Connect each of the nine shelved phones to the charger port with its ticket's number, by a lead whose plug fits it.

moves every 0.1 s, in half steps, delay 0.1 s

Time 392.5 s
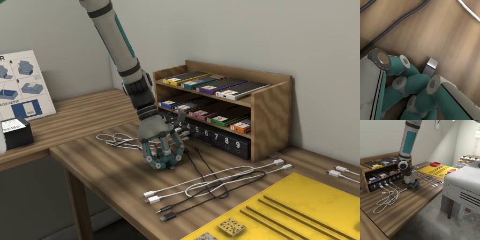C520 R483615474529589464406521474014t500486632i479507591m510513631r513500616l511490615e432469461

R499482497
R499474497
R499474497
R499484497
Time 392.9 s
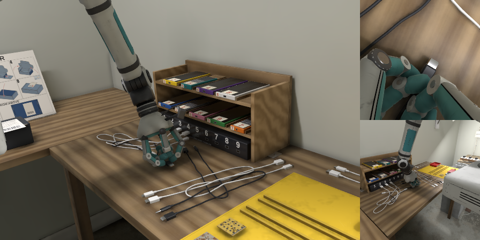C520 R483612474529589464406521474013t500486632i479507591m510514631r513500616l511490615e431467460

hold
hold
hold
hold
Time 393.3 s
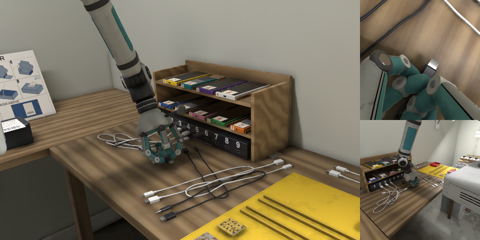C520 R483610474529589464406521474014t500486632i479507591m510514631r513500616l511490615e430466459

hold
hold
Re504498505
Re509496509
R500500500e510494510
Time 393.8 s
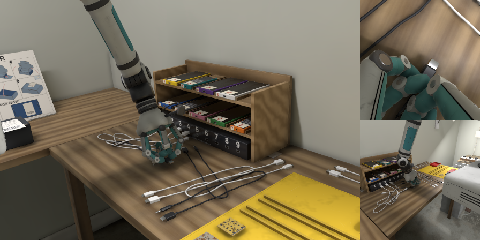C520 R483610474529589464406521474013t500486632i479507591m510514631r513500616l511490615e431465460

Re512494511
Re514492512
Re514492512
Re514492512
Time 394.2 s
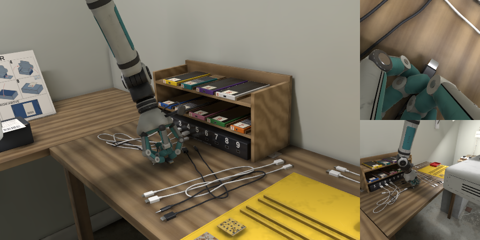C520 R483610474529589464406520474013t500486632i479507591m510514631r513500616l511490615e433464462

Re512492511
R499498497e510492510
Re510494508
Re508494507
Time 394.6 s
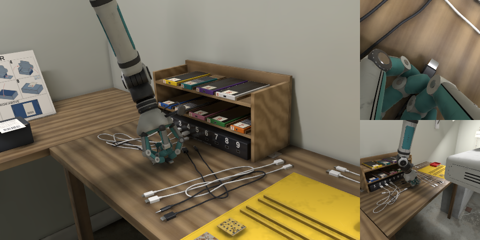C520 R483610474529589464406521474013t500487632i479507591m510514631r513500616l511490615e435462465

Re506496506
R499496497e505496503
hold
hold
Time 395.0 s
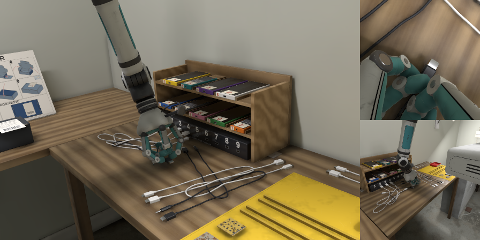C520 R483610474529589464406521474014t500486632i479507591m510514631r513500616l511490615e436461466

hold
hold
hold
hold
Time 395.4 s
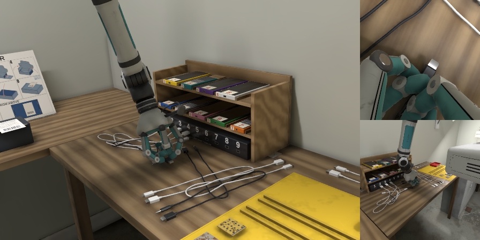C520 R483610474529589464406521474014t500486632i479507591m510514631r513500616l511490615e436461466

hold
R490484494500504500500
R475474491501508503500
R458478486501516503500
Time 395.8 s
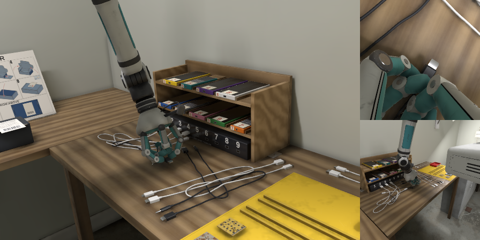C520 R482609474529589464405520475013t500486632i479507591m510514631r513500616l511490615e436460466

R445490479499520502500
R452506483499514502500
R467514493499502502500
R483498502499486502500
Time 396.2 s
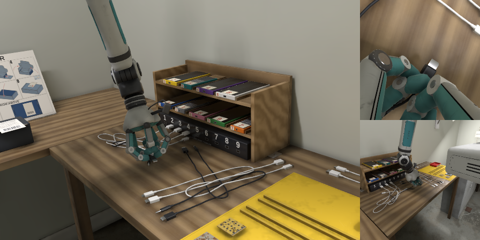C520 R472607470523589461403519486013t500487632i479507591m510514631r513500616l511490615e433456466

R498474508500472500500
R502462513502466501500
R502466513502464501500
R503478515500464500500
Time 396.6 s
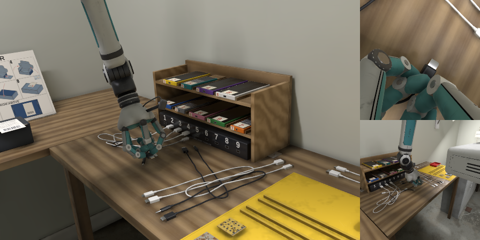C520 R470604472529589465407518470013t500487632i479507591m510514631r513500616l511490615e430452466

R500488516500464500500
R498494520500464500500
R499496518501464498500
R499498518501464498500
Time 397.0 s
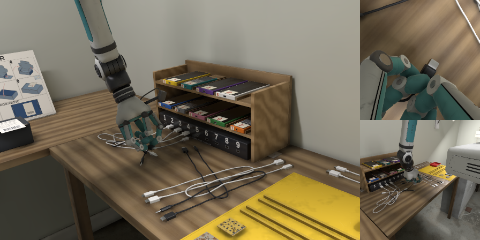C520 R471601477537589475419518445014t500486632i479507591m510514631r513500616l511490615e427449466

R499498518500466500500
R498496520502466501500
R499496518502464501500
R499496518500464500500
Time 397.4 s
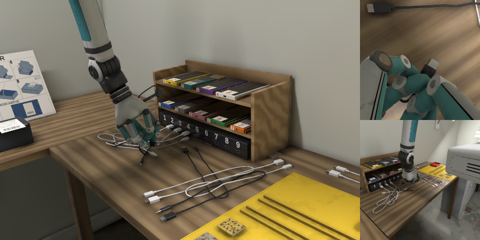C520 R471600483543589487439519423014t500486632i479507591m510514631r513500616l511490615e425447466

R501496519501464498500
R501496519503464499500
R500498516500466500500
R499498518500464500500
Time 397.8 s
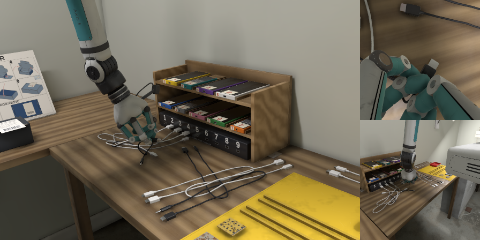C520 R471600487545589500462519409013t500487632i479507591m510514631r513500616l511490615e426446465

R498498520500464500500
R499496518500464500500
R499496518502464501500
R498496520502464501500
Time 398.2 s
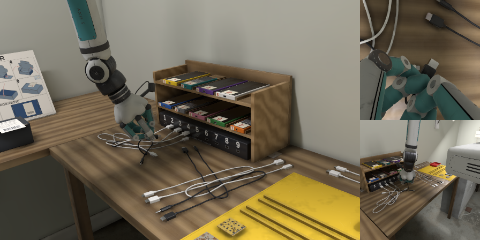C520 R471600492544589510485518403013t500487632i479507591m510514631r513500616l511490615e426446464

R496498520501464498500
R487500527501464498500
R481502530502464501500
R477504533502464501500
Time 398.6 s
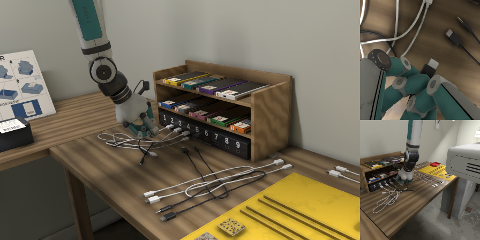C520 R470600498540589522512519403013t500487632i479507591m510514631r513500616l511490615e427446463

R477504533500464500500
R476502535500464500500
R479502534502466501500
R479502534502466501500
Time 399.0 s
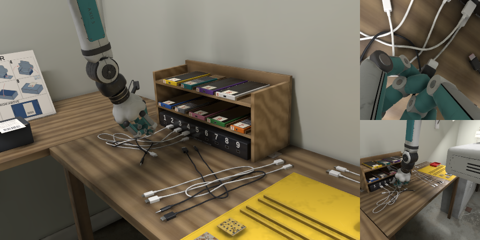C520 R464601506532589532538518409014t500486632i479507591m510514631r513500616l511490615e427447464

R477502533500464500500
R476502535500462500500
R476504535502464501500
R474504534502466501500
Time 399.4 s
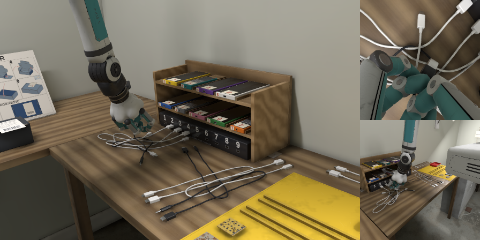C520 R459602514522589539561518423014t500486632i479507591m510514631r513500616l511490615e427449466

R473504536502472501500
R461506538500490500500
R448508540500510500500
R444508540502520501500
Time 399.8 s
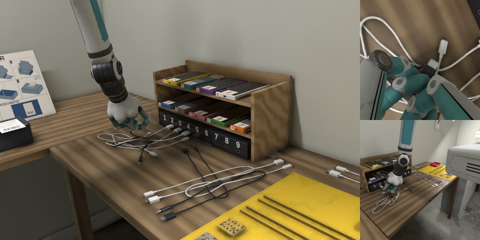C520 R452604523515589543574519435013t500487632i479507591m510514631r513500616l511490615e425451469

R448506535502526501500
R453506531501528498500
R460508526501528498500
R471508518500530500500
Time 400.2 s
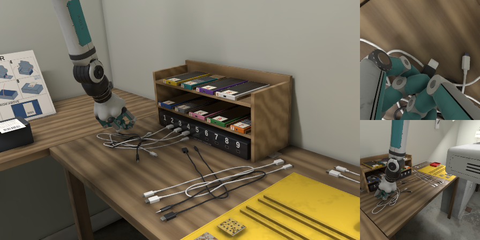C520 R440606532524589539559519422013t500487632i479507591m510514631r513500616l511490615e411454479

R497504505500534500500
R520502493500536500500
R532502484500536500500
R536504481500530500500
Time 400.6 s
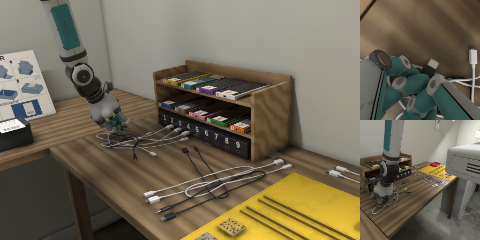C520 R441608533532589532537519409014t500486632i479507591m510514631r513500616l511490615e409456481

R543502480500512500500
R550502480500494500500
R545500481500486500500
R531500485500484500500
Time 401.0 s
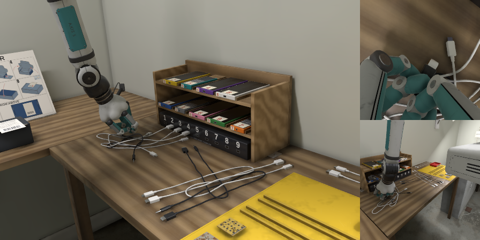C520 R450609530534589529531519407014t500486632i479507591m510514631r513500616l511490615e414457479

R515498490
R505498496503496499500
hold
R499498497500500500500
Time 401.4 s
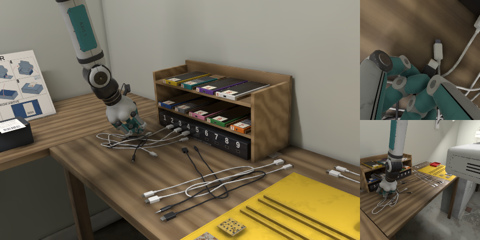C520 R454609528532589532538519410014t500486632i479507591m510514631r513500616l511490615e418457477

hold
hold
R507500499498494499500
R514502503497486496500
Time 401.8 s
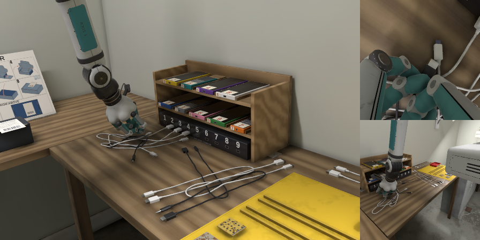C520 R454609528532589532539519410013t500487632i479507591m510514631r513500616l511490615e418457477

R524502506496480495500
R529504509494474494500
R529506509494474494500
R526506507497480494500
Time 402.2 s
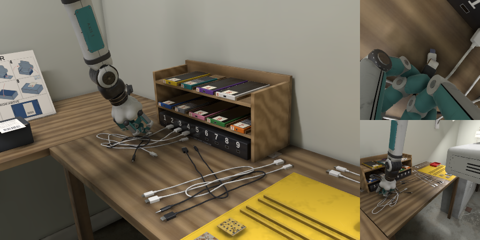C520 R459610530530589534552514416013t500487632i479507591m510514631r513500616l511490615e421459476

R514508503499488497500
R505510498500494500500m497496497
R501508498
R498504499501500498500
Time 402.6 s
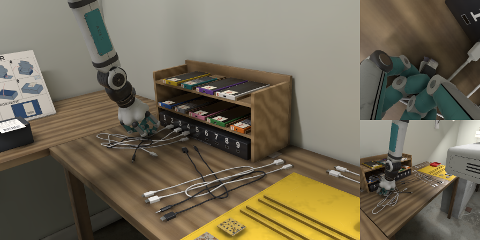C520 R462612531528589535561511421014t500486632i479507591m510515631r513500616l511490615e424462476

hold
hold
hold
Rr500498499l501502499
Rt500502498m499497498
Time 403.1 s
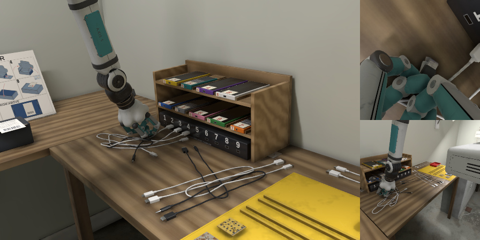C520 R462613532529589535561511421013t500487632i479507591m509515632r513500616l511490615e424463477

hold
Rr500498499l501502499
Rm498497498
hold
hold
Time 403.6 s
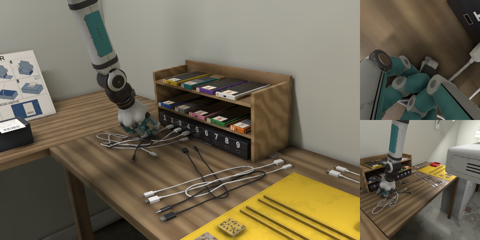C520 R462613532529589535561511421014t500487632i479507591m510515632r514501617l511489616e424463477

Rt500499500m500499500
Rm502501501
Rt500499500
Rt500499500m501501501l501502499
Rt500499500m501501501
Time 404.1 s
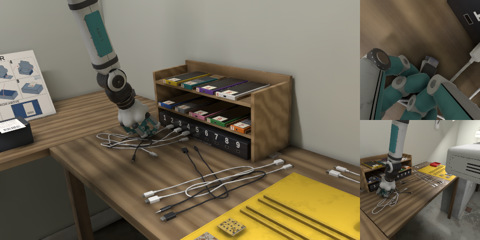C520 R462613532529589535561511421016t500485633i480507591m511515633r514501617l511489616e424463477

Rt500499500m501501501
Rt500499500m501502501
Rt500499500
Rt500499500
Rm501501501
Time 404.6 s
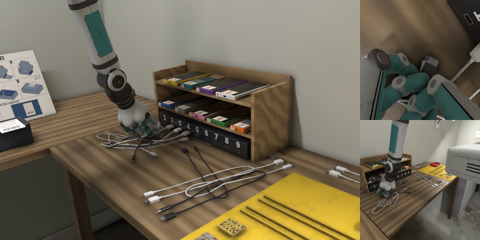C520 R462613532529589535561511421019t500483633i480507592m512517634r514501617l511489616e424463477

Rt500499500m501501501
Rm501501501
Rt500487504m504506506r497486485l506513486
R500490496t500480505m504506506r497485483l506515484
R498482495m504506506r497485483l506514484
R495476493501502498500m504505505l506514484
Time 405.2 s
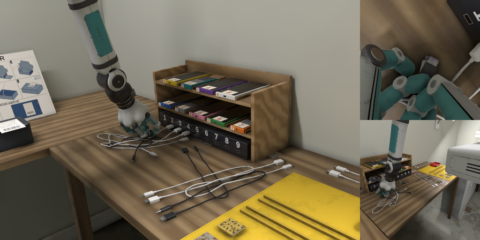C520 R462613531529589535561511421029t500472636i479507591m515522639r513500616l511490615e424462476

R489474487504504497500m504505505r497485483l506514484
R483476477506506497500m504505505
R479480472508508493500l506514484
R480488475507508492500
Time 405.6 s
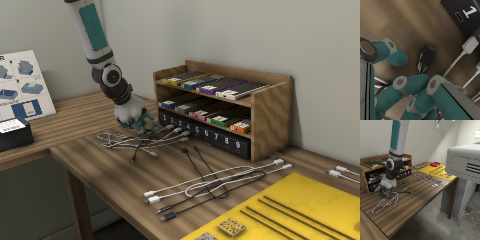C520 R460607528532587537558513420041t500462638i479507591m521528646r513500616l511490614e421456475

R485492482505506496500
R492494489504504497500
Rt500499501
R499498497
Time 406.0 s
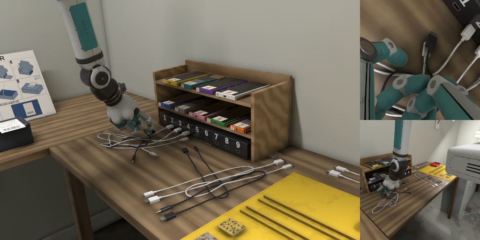C520 R457606525537585539555513418042t500462638i479507591m522530647r513500616l511490614e420455475

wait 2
Rt500499501
Rt500502500m494491501
Rt500522499
Rt500522499m493490500
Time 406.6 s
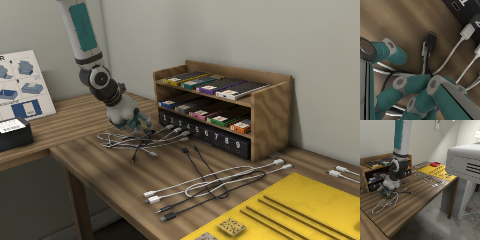C520 R457606525537585539555513418035t500467640i479507591m518524648r513500616l511490614e420455475

Rt500516500m494492499
Rt500504502
hold
Rt500499502
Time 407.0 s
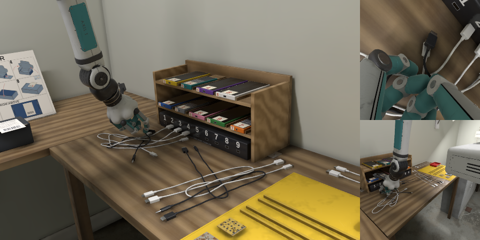C520 R457606525537585539555513418019t500482640i479507591m513517647r513500616l511490614e420455475

Rt500498502
Rt500498502
Rt500498503
Rt500498502
Rt500498502
Rt500498502
hold
R500498500497502501500
R503498504496502503500
R503498506496504503500
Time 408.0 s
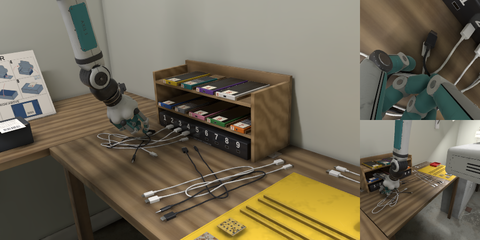C520 R457606526537585537555513417022t500477646i479507591m512516647r513500616l511490614e419455475

R504500505495504502500t500500499
R504498505494504503500
R503498504495504504500
R503498506495504504500
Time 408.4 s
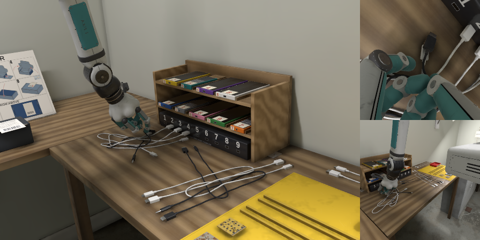C520 R458606527536587533552510415022t500477646i479507591m512516647r513500616l511490614e419455476

R503498506494504503500
R503498506495504502500
R503498506496504503500
R503500504495504504500
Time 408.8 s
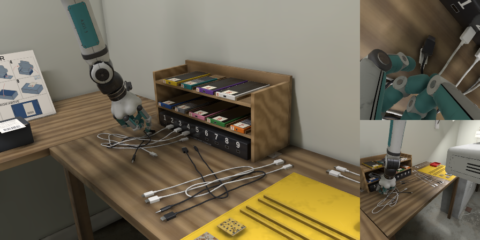C520 R459606529535589528549508413022t500477645i479507591m512516647r513500616l511490614e419456476

R504498505494504503500
R504498505494504503500
R503498506496504503500
R504500505496506503500
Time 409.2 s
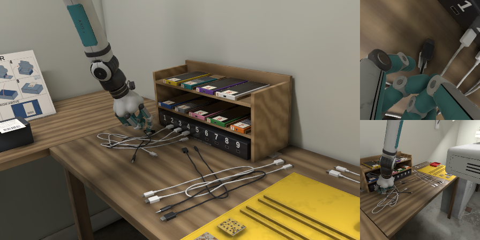C520 R460606530533591523547506412022t500477645i479507591m512516647r513500616l511490614e418457477

R504498505495504504500
R502498501496502503500
R500498500499502502500
hold
